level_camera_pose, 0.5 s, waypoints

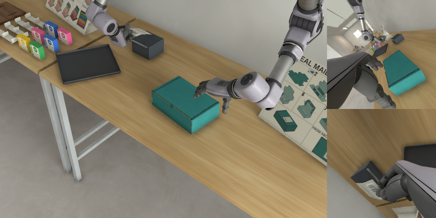R -149 938 1559, 42 17 89, -7 99 -15, 0, tips 15 41 124, 21 52 125, 5 51 125, -12 43 55, -28 40 51. L 181 903 1045, -18 97 19, 68 26 -69, 92, tips 15 7 125, 25 -100 126, 5 -100 125, -16 -100 122, -38 -96 106. Base. Camera 1915, 0 67 74, 100 0 0
R463735640542517589493599485000t500500500i500500500m500500500r500500500l500500500 L545726511482597519568526431092t500500500i500500500m500500500r500500500l500500500 B500500500

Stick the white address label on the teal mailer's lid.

R463733639543517589495598483000t501510497i499493497m500496498r500499501l500499501 Li500499499l500499500
